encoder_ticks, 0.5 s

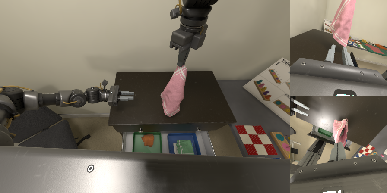R joints 138 12 -122 109 -58 41 -38, 460 -119 769, -4 -4 -100, 67 -75 0, 2. L joints 58 48 -104 101 11 34 -122, 456 92 533, 5 -100 -4, -100 -5 6, 23. Torso joints 931. Base. Camera 120 3 1050, 54 2 -84, 4 -100 0
3619,2185,665,3285,1384,2512,1614,2,2712,2595,865,3196,2175,2432,663,23,931,0,0,2048

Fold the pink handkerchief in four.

3638,2188,637,3303,1434,2503,1379,0,2713,2569,867,3170,2167,2465,673,23,931,0,0,2048
